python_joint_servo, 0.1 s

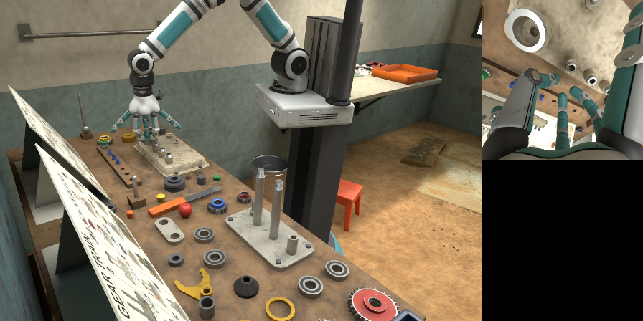R joints -11 34 98 0 48 -80, 609 110 95, 0 0 -100, -2 100 0, 25, tips 0 -21 146, 113 -37 129, 12 17 146, -12 16 146, -113 -37 129. Torso joints 652. Base. Camera 588 1258 572, -24 -86 -45, -97 25 4
arm.servo_j([-0.196, 0.599, 1.703, 0.001, 0.835, -1.390])
arm.gripper.move(0.025)
arm.move_thumb(0.000, -0.021, 0.146)
arm.move_index(0.113, -0.037, 0.129)
arm.move_middle(0.012, 0.017, 0.146)
arm.move_ring(-0.012, 0.016, 0.146)
arm.move_little(-0.113, -0.037, 0.129)
torso.move(0.652)
base.move(0.000, 0.000, 0.000)

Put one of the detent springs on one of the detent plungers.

arm.servo_j([-0.206, 0.708, 1.512, 0.000, 0.917, -1.318])
arm.gripper.move(0.026)
arm.move_little(-0.113, -0.036, 0.129)
